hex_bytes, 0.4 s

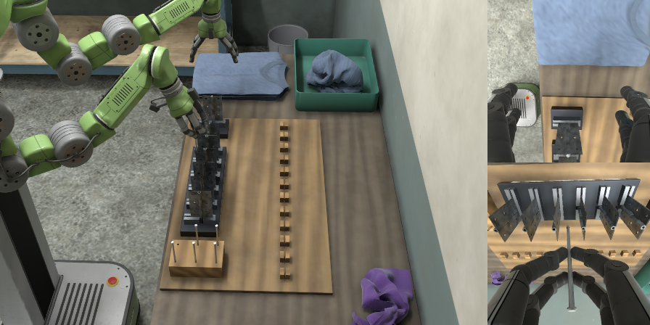R -140 1113 1345, 42 91 -3, 4 1 100, 1, tips 18 -7 147, 18 9 147, -18 7 146, -18 -6 146. L -119 1152 1786, 0 100 7, 100 0 -4, 126, tips 19 74 146, 18 -74 147, -18 -74 146, -18 74 147. Base. Camera 1369, -1 68 74, 100 2 0

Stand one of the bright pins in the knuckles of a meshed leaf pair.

76EC6984F800800800FFF800800800800800800800800800800800800804803803800800800000800800800800800800800800800800800800800800800
